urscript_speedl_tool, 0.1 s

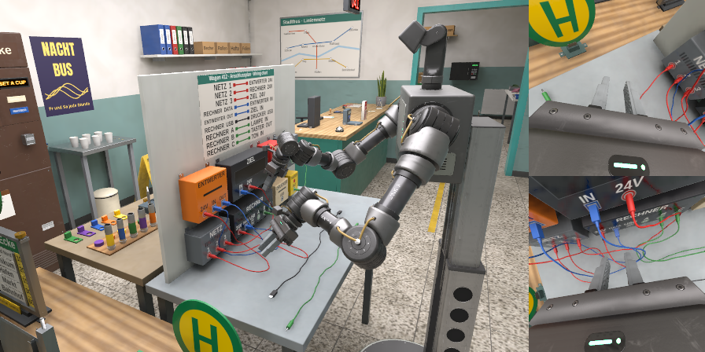R 0 505 1379, -39 90 22, 50 0 87, 27. L -20 607 1042, -71 68 -17, -29 -6 95, 27. Base. Camera 1622, -1 32 95, 100 3 0

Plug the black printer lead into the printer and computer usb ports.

speedl(in_tool([0.000, 0.012, 0.006, 0.00, 0.00, 0.00]), a=5) # right
rq_move(193) # right
speedl(in_tool([0.000, 0.005, 0.001, 0.00, 0.00, 0.00]), a=5) # left
rq_move(193) # left
set_base([-0.049, 0.001, -0.42])
